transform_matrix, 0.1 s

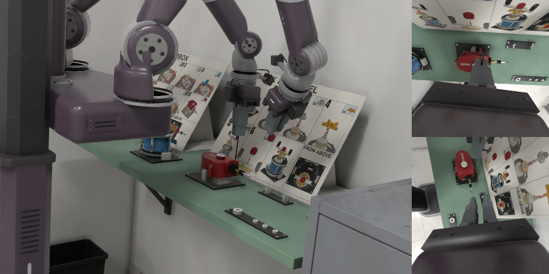R 406 -210 190, 21 57 -79, 97 -6 22, 16. L 433 -54 140, 0 0 -100, -13 -99 0, 2. Base. Camera -615 -1272 511, 59 77 -24, 80 -59 8
right matrix: -0.074 0.974 0.213 0.406 0.821 -0.062 0.568 -0.210 0.567 0.217 -0.795 0.190; gripper: 0.016
left matrix: 0.991 -0.131 -0.004 0.433 -0.131 -0.991 0.004 -0.054 -0.004 -0.003 -1.000 0.140; gripper: 0.002
base: 0.000 0.000 0.000

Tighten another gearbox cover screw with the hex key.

left matrix: 0.996 -0.090 -0.005 0.433 -0.090 -0.996 0.004 -0.054 -0.005 -0.003 -1.000 0.140; gripper: 0.000
